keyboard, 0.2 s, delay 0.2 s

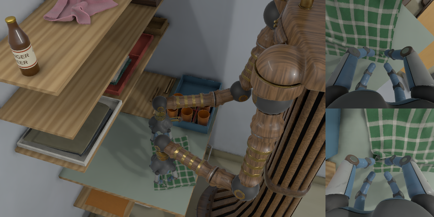R -34 1535 1187, 0 100 0, -64 0 -77, 46, tips 0 -33 179, 33 0 178, 0 33 179, -33 0 178. L -18 1528 930, 1 100 -1, 86 -1 -50, 45, tips 0 32 179, 33 0 179, 0 -33 179, -32 0 179. Base. Camera 1594, -1 74 68, 100 2 0

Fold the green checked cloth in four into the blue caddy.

R> d23 r1 s3 L> a5 f1 w12 k1 q8 l1
